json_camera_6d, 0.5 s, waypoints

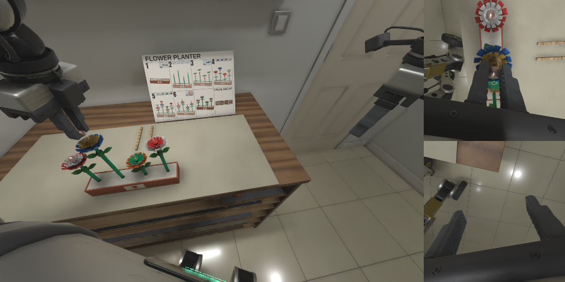R 345 -41 314, 0 67 74, 82 -42 38, 78. L -291 -24 306, -18 65 74, 10 -73 67, 15. Base. Camera 469, 0 -68 -74
{"right": {"position": [0.345, -0.041, 0.314], "rotation": [-0.570, -0.606, 0.555, 0.821, -0.423, 0.382], "gripper": 0.078}, "left": {"position": [-0.291, -0.024, 0.306], "rotation": [-0.979, -0.193, -0.065, 0.100, -0.732, 0.674], "gripper": 0.015}, "base": [0.000, 0.000, 0.000]}

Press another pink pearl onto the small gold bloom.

{"right": {"position": [0.345, -0.041, 0.314], "rotation": [-0.570, -0.606, 0.555, 0.821, -0.423, 0.382], "gripper": 0.078}, "left": {"position": [-0.291, -0.019, 0.312], "rotation": [-0.980, -0.191, -0.062, 0.100, -0.733, 0.673], "gripper": 0.008}, "base": [0.000, 0.000, 0.000]}
